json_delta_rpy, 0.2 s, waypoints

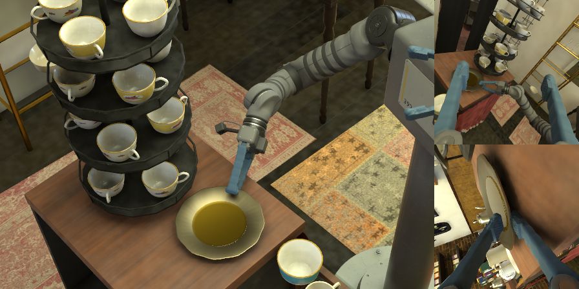R 607 -72 23, 67 62 -41, -30 -28 -91, 13. L 310 170 463, 75 -63 -19, -55 -77 32, 124. Camera 1054 970 1480, -24 -62 -75, -90 43 -6

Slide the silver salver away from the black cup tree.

{"right": {"rotation": {"roll": 0.1, "pitch": -0.1, "yaw": 0.0}, "grip": 0.00}}
